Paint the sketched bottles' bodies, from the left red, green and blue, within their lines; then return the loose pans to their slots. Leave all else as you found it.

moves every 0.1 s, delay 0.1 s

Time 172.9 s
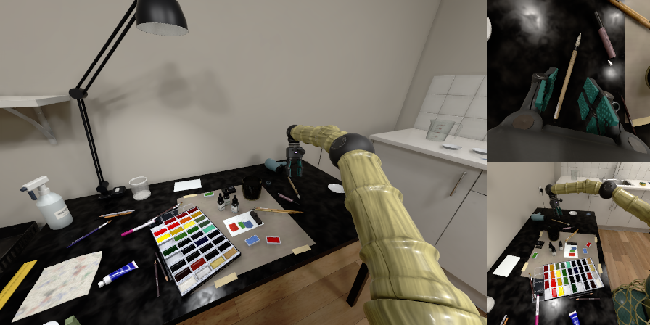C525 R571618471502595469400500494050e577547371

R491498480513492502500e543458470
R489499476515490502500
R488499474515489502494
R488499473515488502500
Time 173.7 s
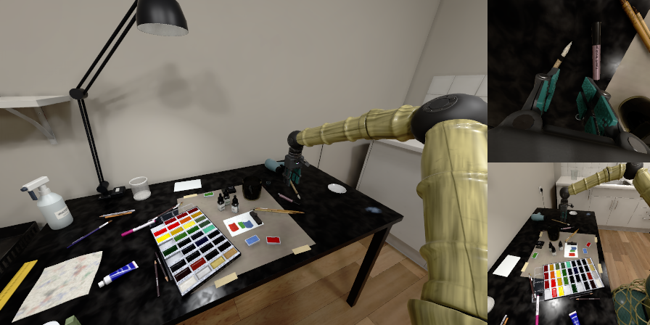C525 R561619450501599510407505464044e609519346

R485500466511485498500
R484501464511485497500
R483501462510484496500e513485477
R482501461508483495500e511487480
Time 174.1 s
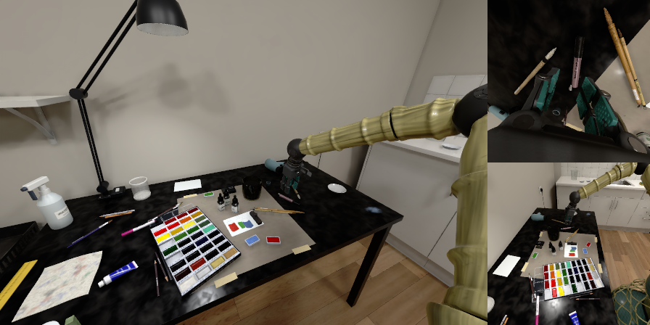C525 R556619437501597526416514448044e618512334

R482501459505483494500e507487482
R481501457503483494500e503487484
R480501456502482494500e502488485
R480502456499482494500e501490489
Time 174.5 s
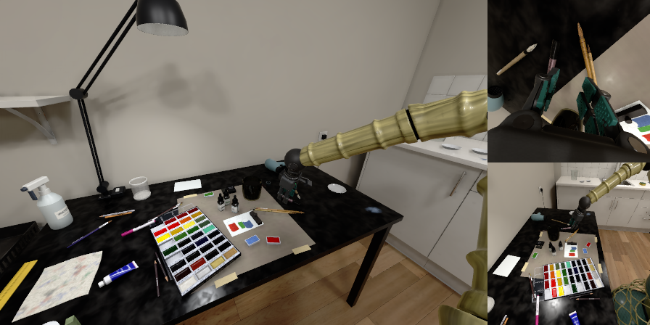C525 R548620420500594535433526430044e621506326

R481502456496483493500e500492492
R481502458494483493500e499494495
R481502458493483494500e499496497
R482502460491484495500e499499499
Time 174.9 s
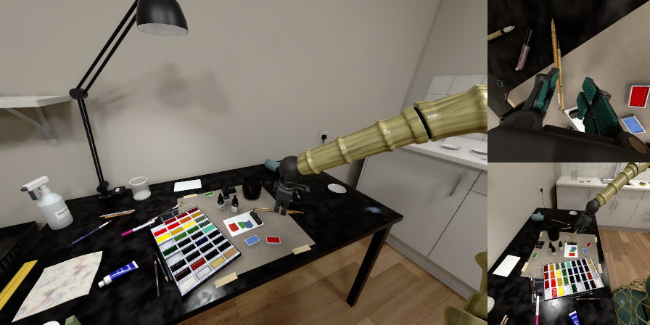C525 R539620401500595533457530415044e621502322

R483502462489485496500
R484502464487485497500
R484502466486486498500
R486502470487488498500e500508509
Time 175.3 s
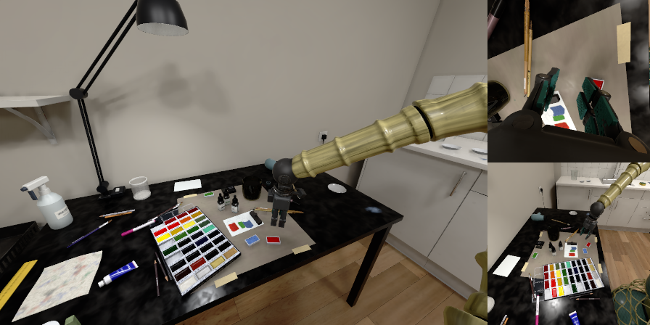C525 R532621382500599517482517403044e620501321

R489501475489490499500
R492500483491493500500
R494500489494495500500
R496500494496497500500
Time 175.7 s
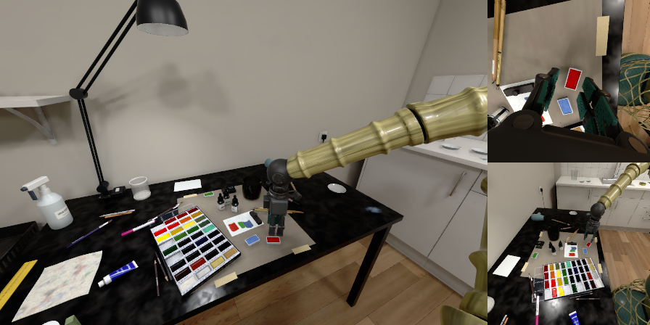C525 R527621373500600503496503400044e620503324

R498500496
R499500498499500500500
R500500499499500500500
hold
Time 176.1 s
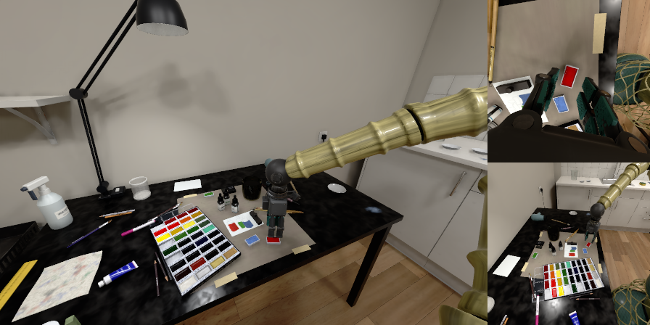C525 R527621372500600501498501400044e620504325

R500500500
R499501500
R499507500
R500515500
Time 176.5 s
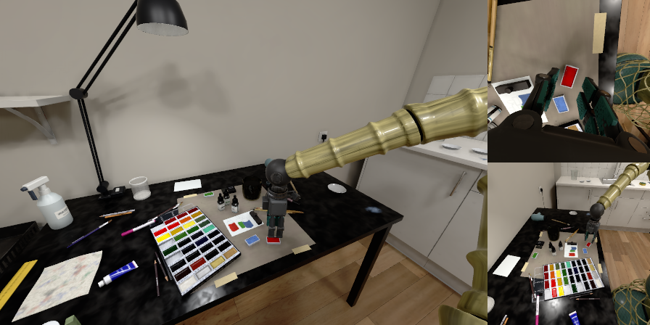C525 R527622372500600500498500400044e620504325

R500521500
R500522500e496507512
R500518499e497507510
R500513499e498505506
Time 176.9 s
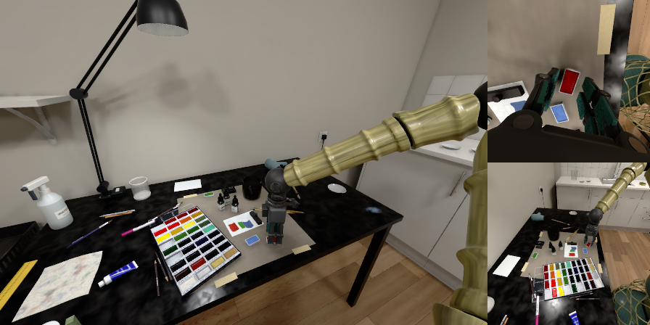C525 R527631372500600500498500400044e618506329

R500508499
R499504500
hold
R500500500
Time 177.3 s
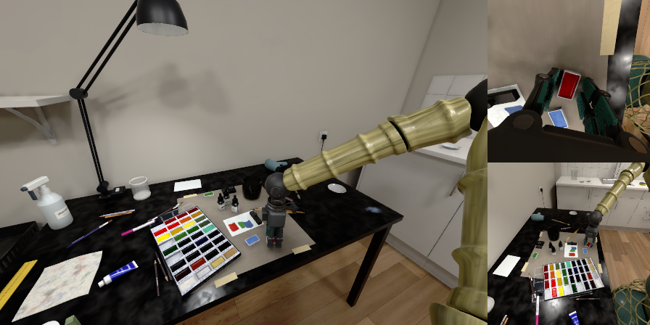C525 R527634371500600500498500400044e617508331

R500500500
hold
R500500500500500500482
hold
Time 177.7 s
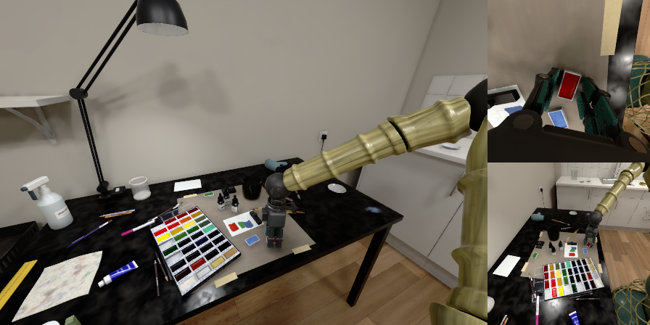C525 R527634371500600500498500400044e617508331

hold
R499499500
R499498500
R498490500500499500496
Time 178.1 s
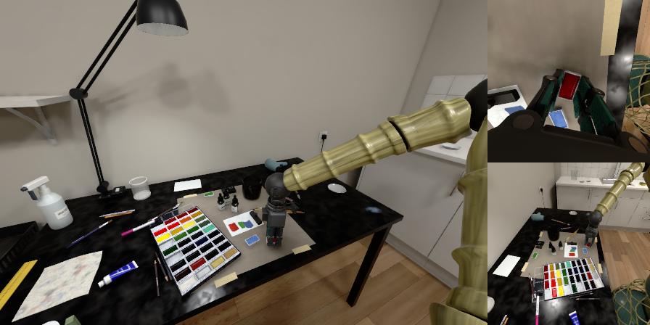C525 R527634371500600500498500400029e617508331

R495481500501499501500
R482475502504497502500
R467475504507494504500e488488499
R454480506510492505500e479488505
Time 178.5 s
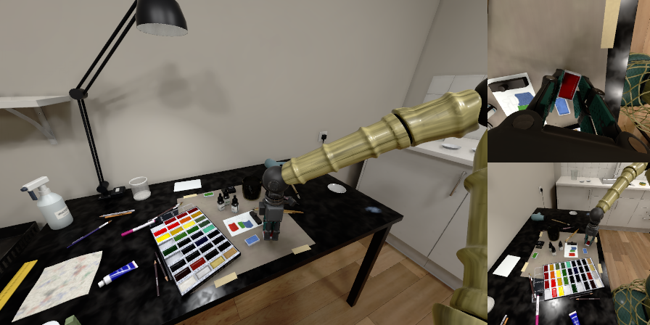C525 R522626372498600504501504400029e616505329

R448485507511491506500
R444490507510490506500
R442493507509490505500e458488515
R443496508508490504500e455490517
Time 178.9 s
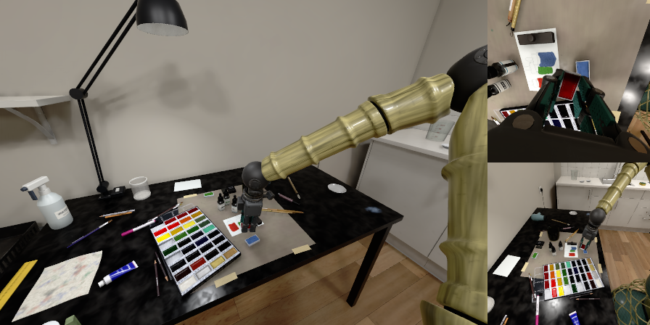C525 R500620375489598518514519403029e603498332

R444498507508490503500e452491516
R443499507507490501500e449493515
R442500507506490500500e447497515
R443501507504490499500e447500515
